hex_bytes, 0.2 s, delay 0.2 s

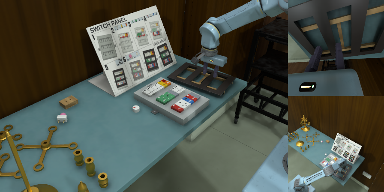R 277 601 1064, 0 100 0, -81 0 59, 38. Camera 1475, 0 57 82, 100 0 0

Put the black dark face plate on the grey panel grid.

7F67FE84E8008008008FF
